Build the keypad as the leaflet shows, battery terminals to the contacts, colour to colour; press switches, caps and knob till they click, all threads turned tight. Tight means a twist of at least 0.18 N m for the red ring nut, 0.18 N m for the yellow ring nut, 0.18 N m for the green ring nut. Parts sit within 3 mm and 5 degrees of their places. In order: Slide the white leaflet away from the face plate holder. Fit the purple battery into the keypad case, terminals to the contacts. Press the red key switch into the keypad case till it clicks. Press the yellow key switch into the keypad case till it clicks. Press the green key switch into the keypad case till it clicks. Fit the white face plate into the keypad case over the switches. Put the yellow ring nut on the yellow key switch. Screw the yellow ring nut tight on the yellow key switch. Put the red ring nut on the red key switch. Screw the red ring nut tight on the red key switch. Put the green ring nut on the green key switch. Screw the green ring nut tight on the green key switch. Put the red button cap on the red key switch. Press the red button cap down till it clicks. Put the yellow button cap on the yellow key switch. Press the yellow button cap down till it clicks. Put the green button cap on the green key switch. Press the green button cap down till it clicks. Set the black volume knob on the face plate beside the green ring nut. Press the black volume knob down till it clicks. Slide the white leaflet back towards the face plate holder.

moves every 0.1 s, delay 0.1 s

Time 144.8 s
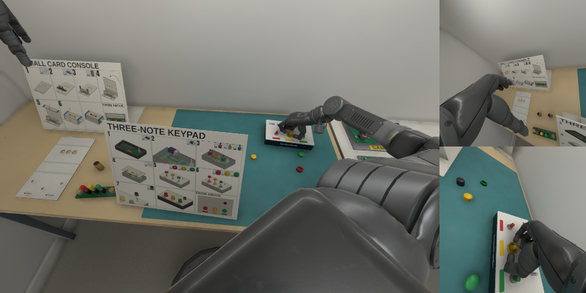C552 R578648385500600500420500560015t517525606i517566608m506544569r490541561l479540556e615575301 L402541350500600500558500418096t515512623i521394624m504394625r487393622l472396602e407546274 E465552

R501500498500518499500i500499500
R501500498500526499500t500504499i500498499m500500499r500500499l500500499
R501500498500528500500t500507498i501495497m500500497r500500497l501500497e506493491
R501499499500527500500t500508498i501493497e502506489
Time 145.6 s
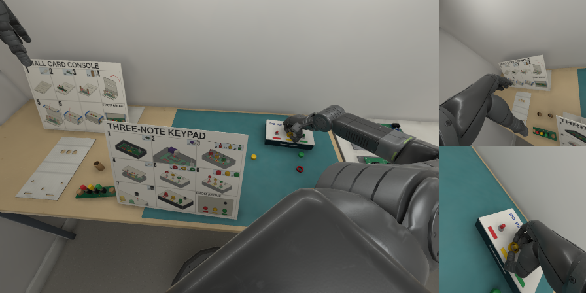C552 R578649384500600500473500596011t518528606i518564608m506543570r490540562l479539556e618577294 L402541351500600500558500418096t515512623i521394624m504394625r487393622l472396602e407546274 E465552

R501499498500549500500
R500499498501551500500m500500497r500501497l500500498
R500499498501550500500
R500499498500551500500t499505498m500500497l500501498
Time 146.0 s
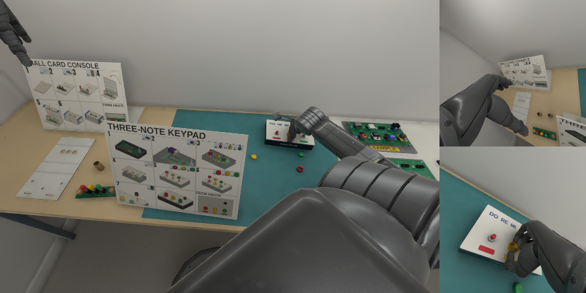C552 R578649384500600500540500592011t518528606i518564608m506543567r490540559l479539554e608596291 L402541350500600500558500418096t515512623i521394624m504394625r487393622l472396602e407546274 E465552

R500499497499551500500m500501498r499501498e460526528
R500499497500549500500
R499499497500542499500
R499499497499533499500m500501499r500502499l500501499
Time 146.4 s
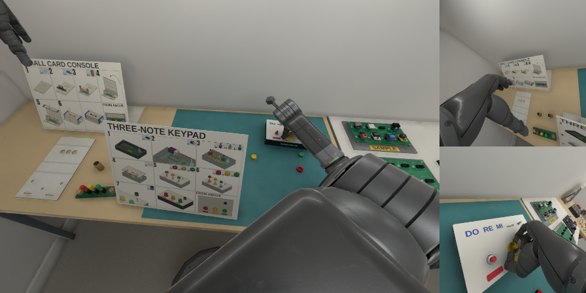C552 R578649383499600501591500542011t518528607i518564608m506544564r490541556l479540552e591607301 L402541350500600500558500418096t515512623i521394624m504394625r487393622l472396602e407546274 E465552

R499499497499519500500
hold
hold
R500498498500500500500
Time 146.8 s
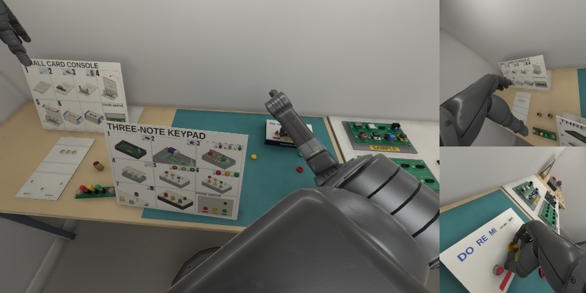C552 R578649383500600500599500511011t517529607i518564608m506545563r490543556l478541551e582610307 L402541350500600500558500418096t515512623i521394624m504394625r487393622l472396602e407546274 E465552

hold
hold
hold
R499498498500495500500t499504499i501493497
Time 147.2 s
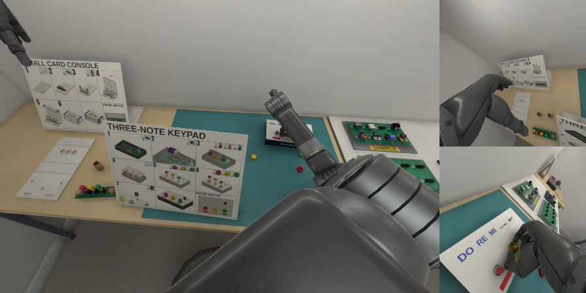C552 R578649383500600500599499510011t517529607i518564608m506545563r490543556l478541551e582610307 L402541350500600500558500418096t515512623i521394624m504394625r487393622l472396602e407546274 E465552

R499499498500488500500t500502499i501497499
R500499498500473500500t500499500i500501500
R501499498500458500500
R501499499500449500500t500498500i500502500
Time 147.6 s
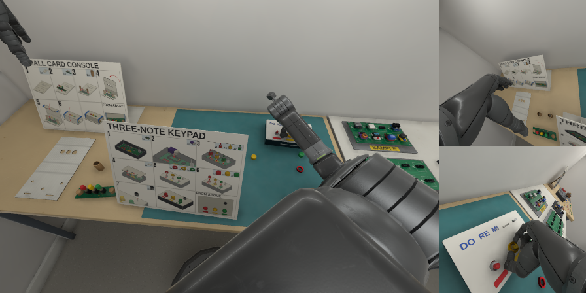C552 R578649383501600500596499528012t518528607i518565608m506545563r490543556l478541551e586609304 L402541350500600500558500418096t515512623i521394624m504394625r487393622l472396602e407546274 E465552

R501499499500449500500t499497500e545472473
R500499500500449500500i500502500
R499499500500450500500
R499499500500450501500
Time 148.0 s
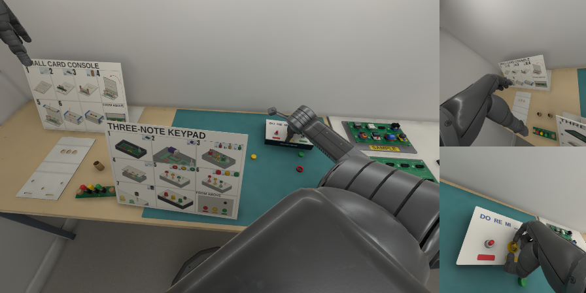C552 R579649384501600500553500585016t517525607i518567608m506545563r490543556l478541551e604599293 L402541351500600500558500418096t515512623i521394624m504394625r487393622l472396602e407546274 E465552

R499499500500451501500i499501500
R499499500500454500500
R499500500500459500500i499501501
R500499501500465500500
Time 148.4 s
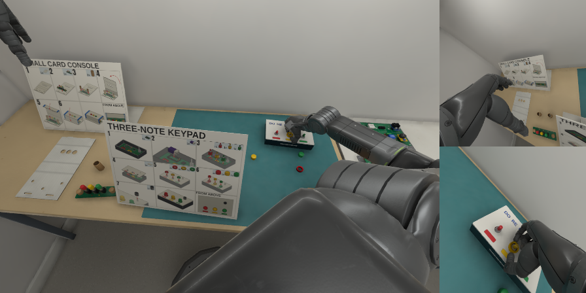C552 R578649384501600500478500598017t517525607i517568607m506545563r490543556l478541551e616581292 L402541351500600500558500418096t515512623i521394624m504394625r487393622l472396602e407546274 E465552

R500499501500470500500t500499500e501485513
R500500500500472500500i500501501
R498500499500472501500t500501500
R498499498500473500500t500501500
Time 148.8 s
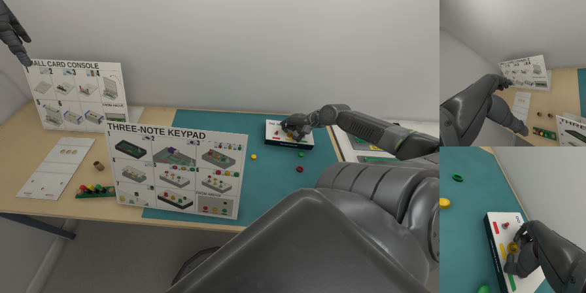C552 R578649385500600500439500579018t517524607i517568607m506545563r490543556l478541551e618573298 L402541350500600500558500418096t515512623i521394624m504394625r487393622l472396602e407546274 E465552

R498499498500476500500
R498499498500484500500
R499499499
hold
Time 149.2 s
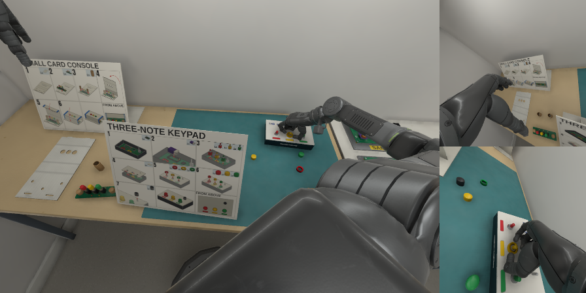C552 R578648385500600501419500559017t517525607i517569608m506545563r490543556l478541551e615576301 L402541350500600500558500418096t515512623i521394624m504394625r487393622l472396602e407546274 E465552

Ri500500501
hold
Ri500498500m500499511r500497510l501498508
R500500499500501500500i500495500l501498509
R501500499500502500500i500495500
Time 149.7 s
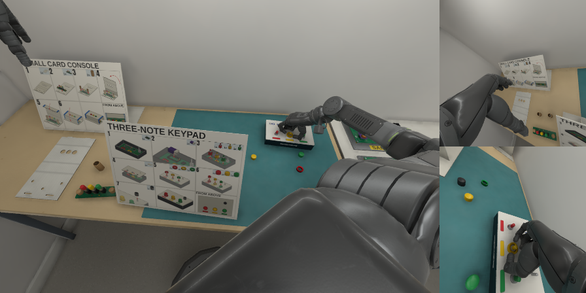C552 R578648385500600500419500559016t517525607i517568608m507544569r490541561l479540555e615576301 L402541350500600500558500418096t515512623i521394624m504394625r487393622l472396602e407546274 E465552

R501500499500505500500i501495500r500500503
R501499499500509500500
R501500498500518499500t500503499i500498499
R501500498500527499500t501507498i501495498m500500497r500500497l500500497
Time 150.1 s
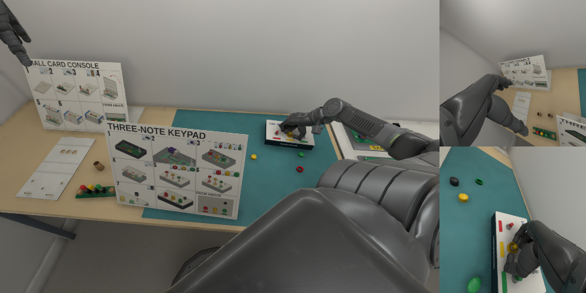C552 R578649385500600500426500567014t517525607i518563608m506544574r490540566l479539560e616576300 L402541350500600500558500418096t515512623i521394624m504394625r487393622l472396602e407546274 E465552

R500499498500529500500t501508497i501493497
R500499498500527501500m500500497r500500497l501500497e503502490
R500499498500528500500t501507498i501492497m500500497r500500497l501501498e499517486
R500499498500530500500m500500497r500500497l501501498
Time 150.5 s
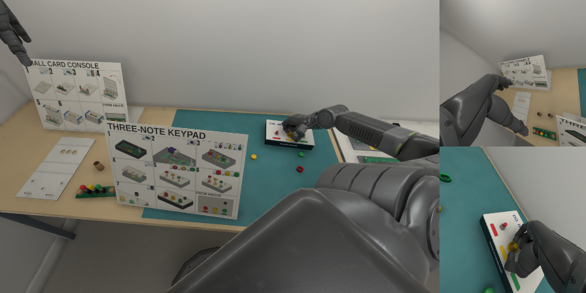C552 R578649384500600500458500591011t517528606i518564607m506544571r490540563l479539556e618572297 L402541350500600500558500418096t515512623i521394624m504394625r487393622l472396602e407546274 E465552

R499500498500537500500m500500497r500500497l500500498
R500500498500544500500m500500497r500500497l500500498
R500499498501549500500
R500499498500551500500t501506497m500500497r500501497l500501498
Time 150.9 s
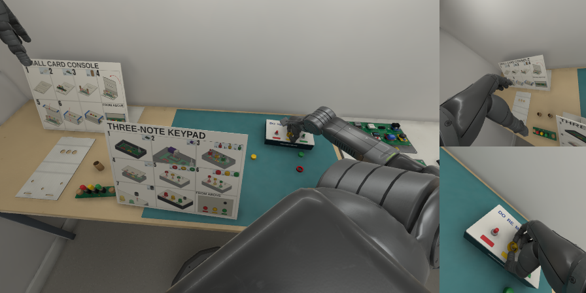C552 R579649384500600500512500599011t517528607i518564608m507544567r490540559l479540554e614586291 L402541350500600500558500418096t515512623i521394624m504394625r487393622l472396602e407546274 E465552

R499499498500551500500
R499499498500550499500
R499499498500550500500m500501498r499501499l500501499
R499499498500549500500
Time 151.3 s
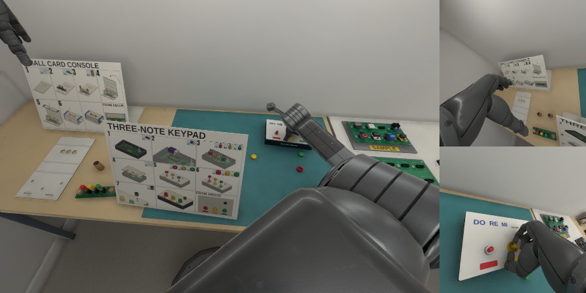C552 R579649383500600501576500565011t518528607i518564608m507544564r490541557l479541552e600603295 L402541350500600500558500418096t515512623i521394624m504394625r487393622l472396602e407546274 E465552

R499499498500543500500e462514527
R499499498499534500500r500502499l500500499
R499499499499519500500
R499499499500507500500
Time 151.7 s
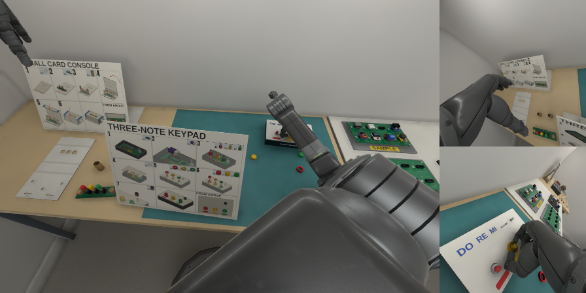C552 R578649383500600501598500518011t517528607i518564608m507545563r490542556l478542551e584610305 L402541351500600500558500418096t515512623i521394624m504394625r487393622l472396602e408546274 E465552

R499499498500501500500
hold
hold
R500499499500496500500t500505497i501493497
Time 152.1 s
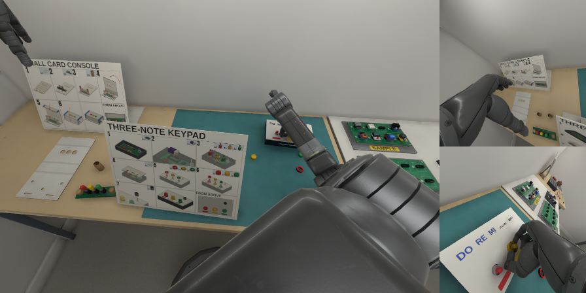C552 R578649383500600500599500512011t518528607i518564608m507545563r490543556l478542551e582611307 L402541350500600500558500418096t515512623i521394624m504394625r487393622l472396602e407546274 E465552

R501499499500489500500t500502499i500497499
R501499500500473500500t500499500i500501500
R502499500500458500500
R501499500500450500500t499498500i500502500e547477471
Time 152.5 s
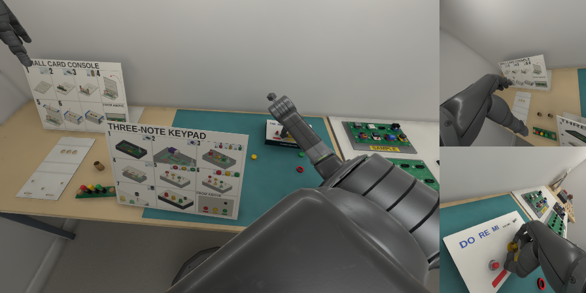C552 R579649383500600500592500538013t518528607i517565608m507545563r490543556l478542551e587609304 L402541350500600500558500418096t515512623i521394624m504394625r487393622l472396602e408546274 E465552

R501500500500448500500t499497500i500502500
R501500500500447500500i500503500
R500499500500447500500t499498500
R499499500500447501500t499498500
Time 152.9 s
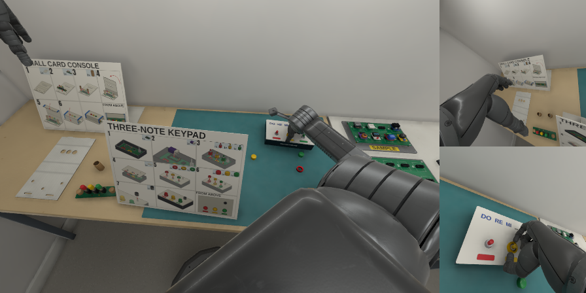C552 R579649384501600500550500586016t518525606i518567607m507545563r490543556l478542551e605598293 L402541351500600500558500418096t515512623i521394624m504394625r487393622l472396602e407546274 E465552

R499500500500449501500e530450502
R500500500500454501500i500501501
R500499500500461500500t499502500i499501501m500498512r500497510l501498508
R500499501501467500500t500503499i500498500m500498511e504476515
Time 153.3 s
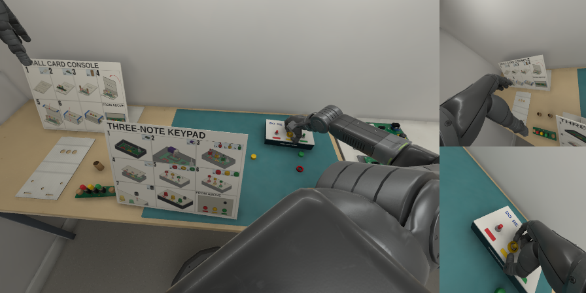C552 R579648384500600499473501596018t517523606i518568607m507545563r490543556l478541551e617578293 L402540350500600500558500418096t515512623i521394624m504394625r487393622l472396602e407546274 E465552

R500500501501471500500t500506499i500495499m500500506r500499505l501499505e498496509
R499500500500470501500t500501500i500501501m500501503r500500502l500499502
R499499499500468500500r500500502l500500502
R499499499500468500500t500498501i499504502r500500502
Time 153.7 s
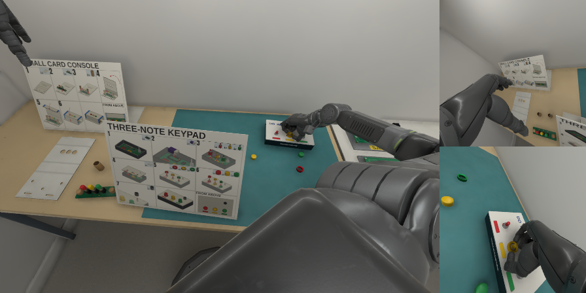C552 R579649385500600500439500579013t517527606i518565607m507544572r490541564l479539558e617573298 L402541350500600500558500418096t515512623i521394624m504394625r487393622l472396602e407546274 E465552

R499499500500471500500r500500501l500500501
R499499499500481500500i499503501
R499499499500492500500
hold
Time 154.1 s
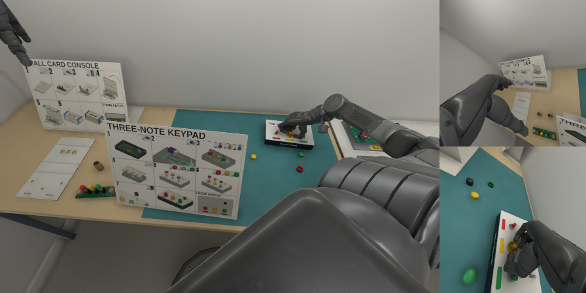C552 R578649385500600500413500549016t517525607i517568607m507544574r490540566l478539560e614577303 L402541350500600500558500418096t515512623i521394624m504394625r487393622l472396602e407546274 E465552

hold
R499499498t500502500i500500501
R498499498500501499500t500505500i500496501
R499500498500502500500i500495500
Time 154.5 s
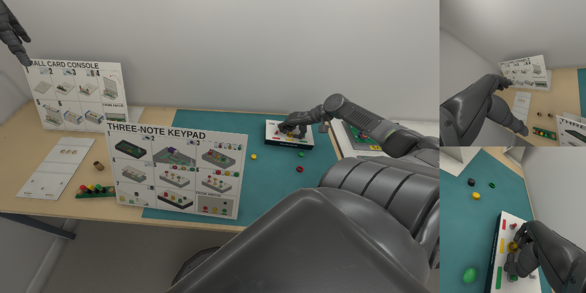C552 R578648385500600500413500549015t517526607i517569608m507544574r490540566l478539560e614577303 L402541350500600500558500418096t515512623i521394624m504394625r487393622l472396602e407546274 E465552

R500500498500502500500t500499500i501495500
R500500499500504500500i501495500
R499499499500507500500t501503498i501496498m500500499
R500499498500514500500t502514494i502488494m500500497r500500497l501500498
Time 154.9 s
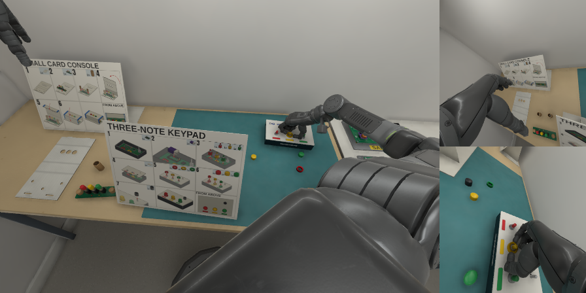C552 R578649385500600500415500553013t517526607i518564608m507544574r490540566l478539560e614577302 L402541350500600500558500418096t515512623i521394624m504394625r487393622l472396602e407546274 E465552

R500500498500521499500t503524489i504481488
R500499498500525499500t503525487i504479486m500500497r500500497l501500497
R500499498500525500500t503526486i505477485m500500497r500500497e508485494
R500499498500525500500m500500497r500500497l501500497e506489494
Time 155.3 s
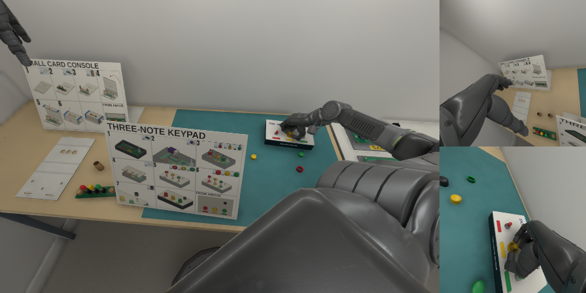C552 R578649385500600500435500576011t517528606i518564607m507544571r490540563l479539557e617574299 L402541350500600500558500418096t515512623i521394624m504394625r487393622l472396602e407546274 E465552

R499500498500525500500m500500497r500500497e502504490
R499500498500525500500m500500497r500500497l500500498
R499500498500526500500m500500497l500500498
R499500498500526500500m500500497r500501497l500501498
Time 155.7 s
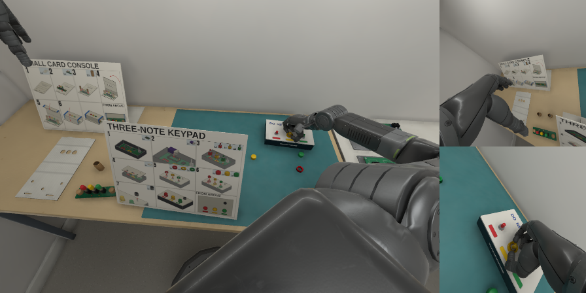C552 R578649384500600500465500594011t517529607i518564608m507544567r490540559l479539554e618574295 L402541350500600500558500418096t515512623i521394624m504394625r487393622l472396602e407546274 E465552

R499499499500526500500
R499499499500526499500i505476484m500501498l500501499
R499499499500526499500
R500499499500525500500m500501498r499501499l500501499
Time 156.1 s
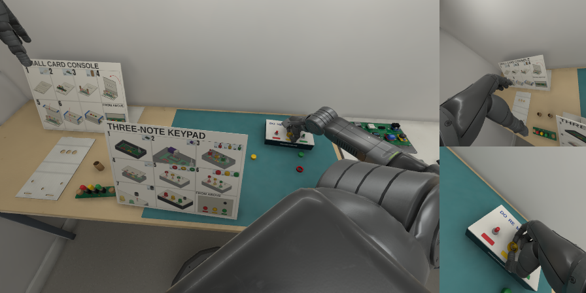C552 R578649384500600500502500600011t516529607i518564608m507545564r490541557l479540552e615585291 L402541350500600500558500418096t515512623i521394624m504394625r487393622l472396602e407546274 E465552

R500499499500525500500
R500499499500526500500
R500499499500526500500t505525485r500502499l500501499
R500499499500525500500
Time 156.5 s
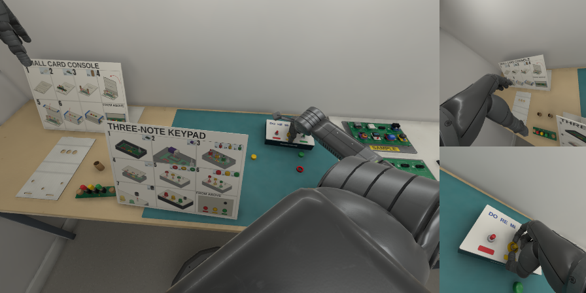C552 R579649384499600501537500593011t515529607i518564608m507545562r490542556l478541551e609595291 L402541350500600500558500418096t515512623i521394624m504394625r487393622l472396602e407546274 E465552

R500499499500525499500
R499499499500525499500
R499499499500525500500
R499499499500525500500e480512516
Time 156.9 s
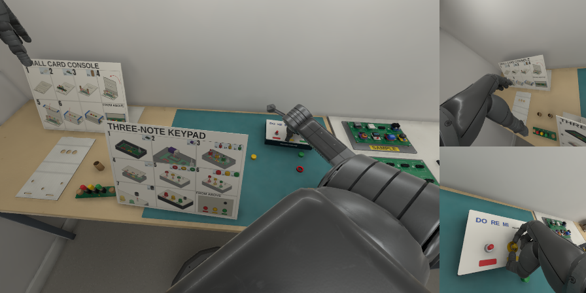C552 R579649384500600501564499577011t514529607i518564608m507545562r490543556l478542551e601602294 L402541351500600500558500418096t515512623i521394624m504394625r487393622l472396602e407546274 E465552

R499499499499525500500
R499499499499525500500
R499499499500525500500
R499499499500519500500
